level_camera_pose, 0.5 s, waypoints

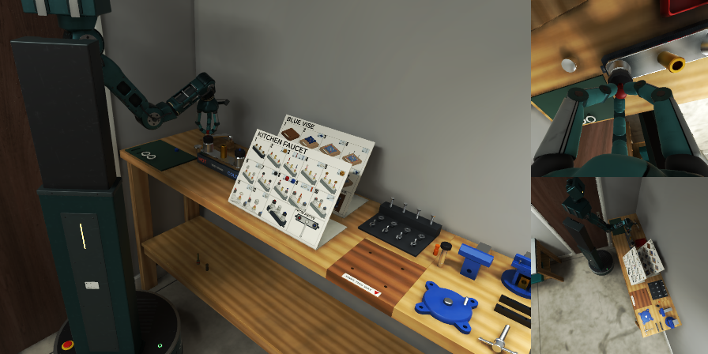R -224 633 1679, 0 100 0, -1 0 -100, 13, tips 0 -13 151, 14 8 151, -13 8 151. Base. Camera 791, 2 45 89, 100 -5 0
R444658670500600500499500400013t500500500i500500500m500500500 B500500500

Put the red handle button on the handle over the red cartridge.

R444660670500600500499500400000t500516491i477488485m523488485
